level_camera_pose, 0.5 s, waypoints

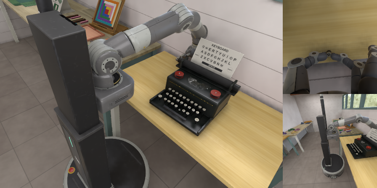R 404 767 1168, 4 99 9, -57 -5 82, 9, tips 0 -20 158, 30 118 162, 0 13 160, -30 118 163. Base. Camera 784, 3 67 74, 100 -5 0
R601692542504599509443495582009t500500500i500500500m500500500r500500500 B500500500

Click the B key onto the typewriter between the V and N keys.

R581687545508599507475495597000t500501499i500492506m500496498r500493505
